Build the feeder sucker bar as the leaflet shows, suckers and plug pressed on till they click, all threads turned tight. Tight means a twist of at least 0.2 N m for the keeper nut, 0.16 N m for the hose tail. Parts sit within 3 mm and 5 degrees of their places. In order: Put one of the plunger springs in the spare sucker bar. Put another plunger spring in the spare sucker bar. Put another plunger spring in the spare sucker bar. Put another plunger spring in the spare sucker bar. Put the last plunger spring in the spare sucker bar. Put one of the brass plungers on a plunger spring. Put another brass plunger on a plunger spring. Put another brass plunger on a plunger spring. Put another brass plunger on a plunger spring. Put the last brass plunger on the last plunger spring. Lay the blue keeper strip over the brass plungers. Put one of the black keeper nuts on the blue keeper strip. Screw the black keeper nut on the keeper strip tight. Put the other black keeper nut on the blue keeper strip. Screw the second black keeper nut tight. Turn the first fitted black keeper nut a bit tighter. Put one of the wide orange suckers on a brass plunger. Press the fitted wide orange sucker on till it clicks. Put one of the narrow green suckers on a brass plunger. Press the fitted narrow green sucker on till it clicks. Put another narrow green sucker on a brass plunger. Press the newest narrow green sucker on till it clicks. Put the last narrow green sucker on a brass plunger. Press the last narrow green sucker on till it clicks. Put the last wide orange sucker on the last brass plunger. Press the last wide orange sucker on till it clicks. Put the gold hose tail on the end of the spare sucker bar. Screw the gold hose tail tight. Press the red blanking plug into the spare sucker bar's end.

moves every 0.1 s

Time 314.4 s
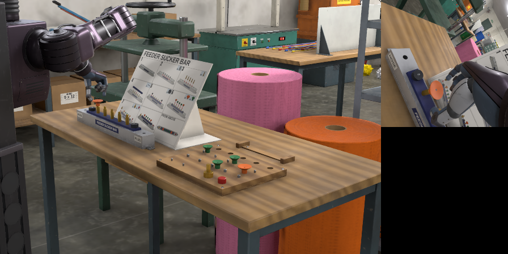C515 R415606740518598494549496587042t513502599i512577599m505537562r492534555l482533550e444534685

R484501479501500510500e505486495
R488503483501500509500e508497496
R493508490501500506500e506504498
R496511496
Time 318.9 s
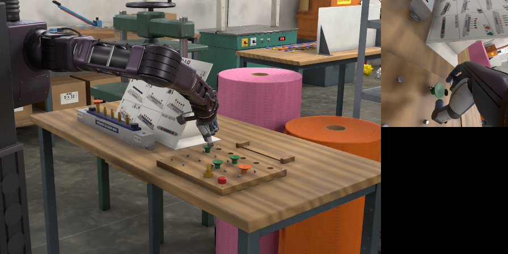C515 R514623653528596505483500599025t514513591i513565591m505537562r492534555l482533550e481550575

R500502501
hold
hold
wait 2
R498499502
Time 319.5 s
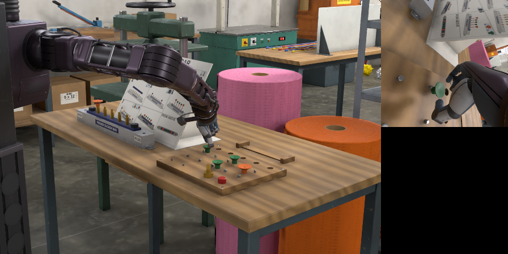C515 R514624653529596505483500599025t514513591i513565591m505537562r492534555l482533550e482550575

R497499502
hold
hold
hold
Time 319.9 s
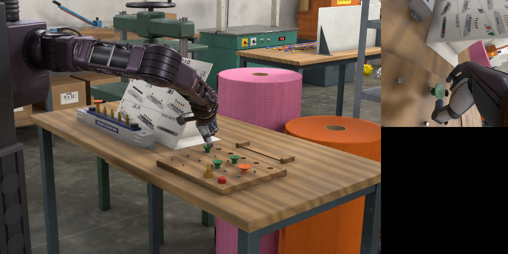C515 R514624653529596505483500599025t514513591i513565591m505537562r492534555l482533550e482550575

R499504501
R499508502
R499511502
R499511502
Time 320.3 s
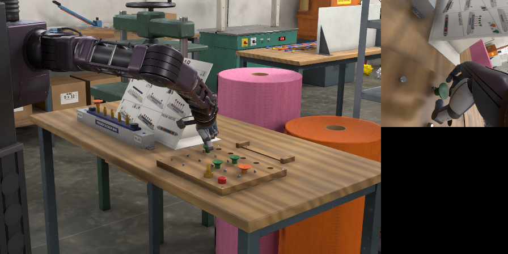C515 R514626653529596505483500599025t514513591i513565591m505537562r492534555l482533550e483550577

R498510501
R498507500
hold
R499501501
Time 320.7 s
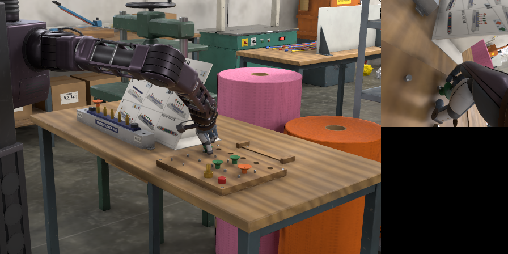C515 R514629653529596505483500599025t514513591i513565591m505537562r492534555l482533550e483550578

hold
Rt500505500i500495500
hold
Rt500504500i500495500
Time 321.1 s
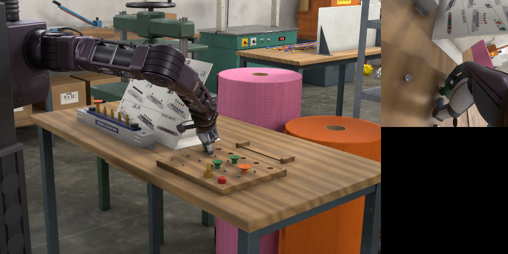C515 R514629653529596505483500599019t514517591i514561591m505537562r492534555l482533550e483551579

Rt500502500i500495500
Ri500495500
Rt500501500i500495500
Rt501503500i501495500
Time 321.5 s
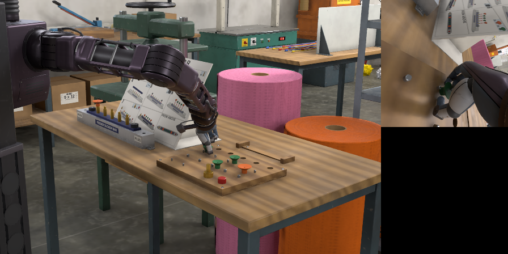C515 R514629653529596505483500599015t514519591i514556591m505537562r492534555l482533550e483551579

Rt501504500i501495500
Rt501504500i501495500
Rt500504500i500495500
Rt500504499i500495500
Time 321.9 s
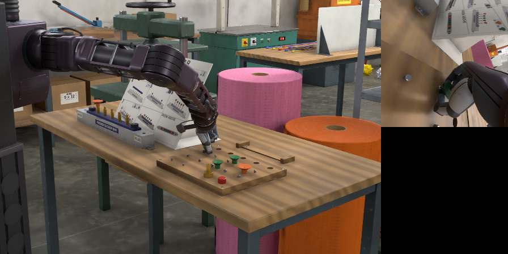C515 R514629653529596505483500599008t515523591i515550591m505537562r492534555l482533550e483551579

Ri500495500
Rt500499500i500499500
R499501500t500501499i500498498l500500499
Rt501504498i501496497m500500497r500500498l500500498
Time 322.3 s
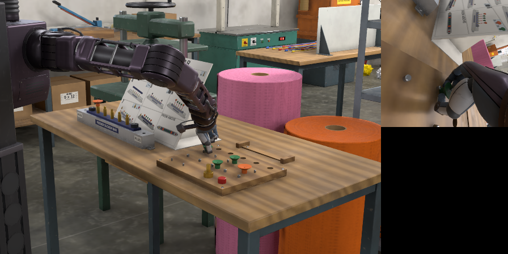C515 R514629653529596505483500599006t514524590i515549592m505537562r492534555l482533550e483551579

Rt501507498i501494497
Rr500500497l501500498
Rt500506498i501494498m500500497l501500498
Rt500506498i501494498r500500498
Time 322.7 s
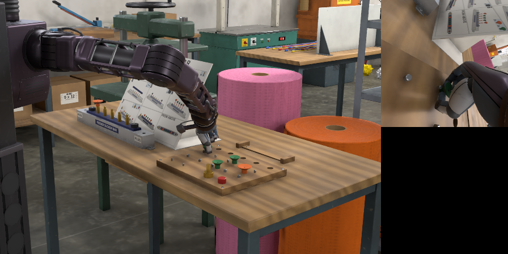C515 R514630653529596505483500599003t515526590i516547591m506537558r492534552l483533547e484551579

Rt500505498m500500497r500500498l500500498
Rt501506498m500500497r500500498l500500498
R498498500i501494497r500500498
R497489500m500500498r500500498l500500498
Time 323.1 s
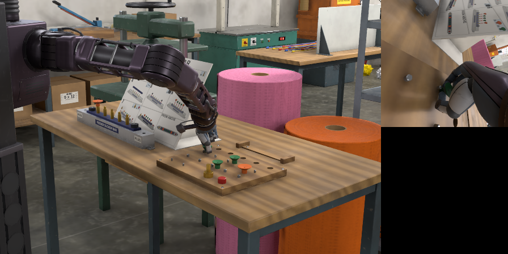C515 R514629653529596505483500599002t515527590i516546591m506537554r492534550l483533545e483551578

R493478499t500505498i501495498m500501498r500500498
R478474492500503499500t500502499i500497499r499501498l500501499
R461478487500505499500i500498499m500500501r499501500e479499469
R450485495500507499500r499502500e482503475
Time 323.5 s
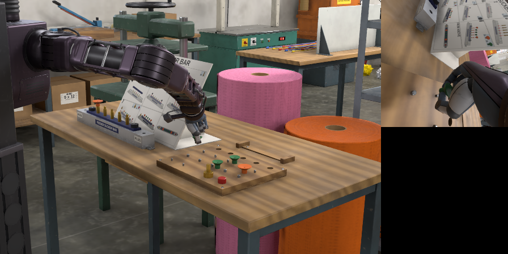C515 R503620649530595504488500599003t515526590i515547592m506537554r491534548l482534544e478549569

R448491509500508500500t501503499i501497498e492508490
R453493527501509500500t501504499i501496498
R459493539501510499500t501505498i501495497m500500499r500501499l500501499
R464492547501511499500i501494497
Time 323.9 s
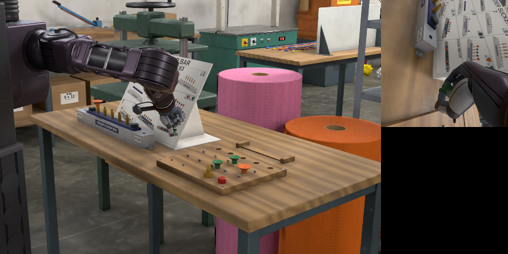C515 R485617660532595501500499600003t515526590i516547591m506537554r491536548l482535544e480552573

R468492549501511499500t500506497m500501499
R469492551502511500500m500501499r500500499
R469492551502511499500t500507497i501493497
R469492550501512499500
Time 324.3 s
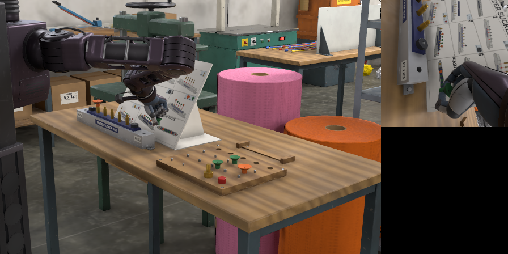C515 R473614680533594497515497599003t514527590i516546591m506538553r491536547l482535543e491548602

R467493549501512499500
R465493548501511499500
R464492546501510499500t501507498i501494497
R462492545501510499500t501506498i501495497
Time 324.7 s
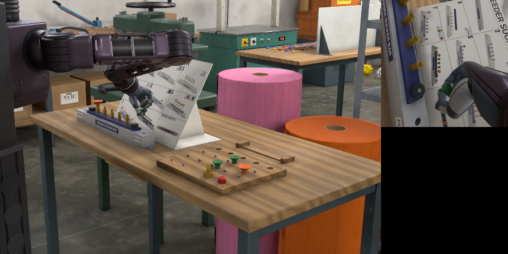C515 R460611699533594493531496595003t514527590i516546592m506538553r491536547l482535543e489548635

R461491544501510499500t501505498e455450587
R461490543501510498500i501496498m500500501e448452576
R458491540501509499500e445469561
R456492538501508499500t501506498i501495497e442476552
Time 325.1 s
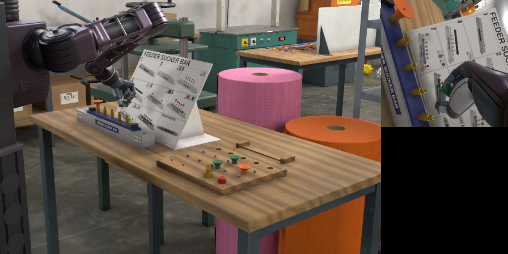C515 R444608716533594490543494590003t515527590i516546592m506538554r491536547l482535543e470531666

R456493537501507499500i501494496e439479544
R456496538501505500500t501507497i501493496m500500499e448496535
R458502536
R469510526500501500500
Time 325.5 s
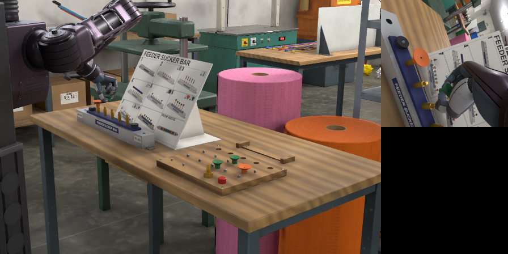C515 R427608731533594488549494587003t515527590i516546591m506538553r491536547l482535543e449528681

R480514516
R491511506
Rt501505498i501496497
Rt500503499i500497498m500500501r500500501
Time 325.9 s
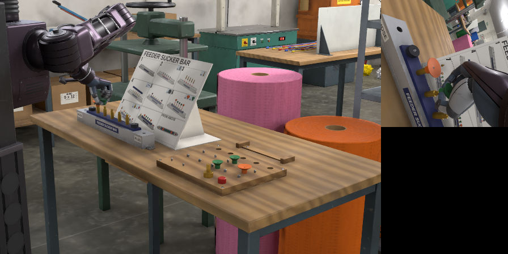C515 R424611733533594488549494587003t515526590i516546592m506538553r491536547l482535543e444533685

Ri501497498m500499502l500499501
R499499500r500499502
R499500500501499500500m500499502l501499502
R499500500502499499500
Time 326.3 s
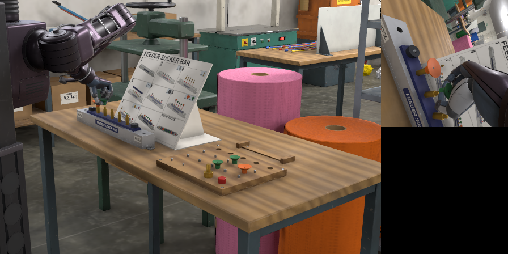C515 R424611734533594489548493587004t515526591i516547592m506537555r491535549l482534545e444533685

R500500499502500498500
R499501499
R499502500
R500502500
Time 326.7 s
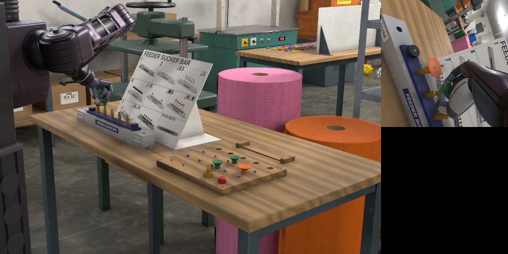C515 R424612734535593490549491587004t515525591i516548592m506537555r491535549l482534545e444534685

R501502500
R501502499
R501502500
hold
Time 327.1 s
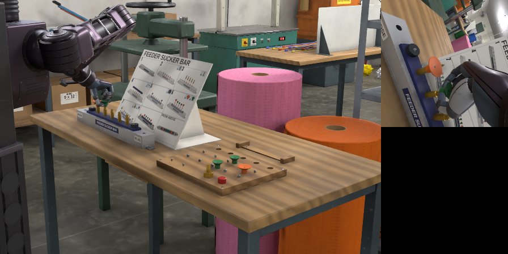C515 R425613734535593490549491587004t515525591i516548592m506537555r491535549l482534545e444534685

R500502499
R499502499t501505498i501494497
R499503499i501493497l500500499
R499499500t501506498i501492496m500501499r500501499l500501499
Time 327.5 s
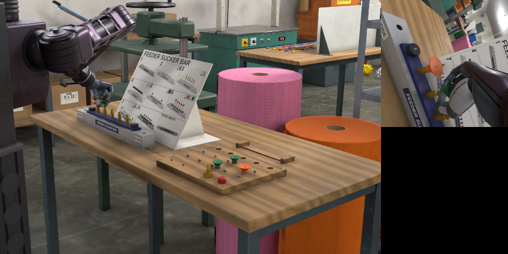C515 R425613734535593490549491587004t515526591i516548592m506537555r492535549l482534545e444535685

Rm500501498r500501498
R500499500l500501499
Ri501493496
hold
